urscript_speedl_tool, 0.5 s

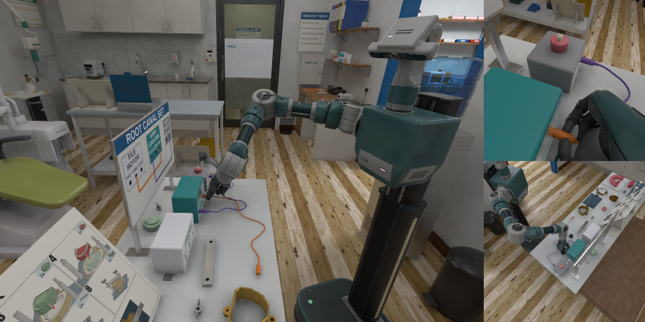R -126 548 798, -46 87 -17, 2 20 98, 0, tips 16 37 105, 18 57 108, 7 45 63, -11 43 56, -22 42 51. Base. Camera 1424, 1 43 90, 100 -2 0

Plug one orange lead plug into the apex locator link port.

speedl(in_tool([-0.018, 0.005, -0.005, 0.00, 0.00, 0.00]), a=5)
rq_move(254)
set_thumb([0.000, 0.000, 0.000])
set_index([0.000, 0.000, 0.000])
set_middle([0.000, 0.000, 0.000])
set_ring([0.000, 0.000, 0.000])
set_little([0.000, 0.000, 0.000])
set_base([0.001, 0.000, 0.002])
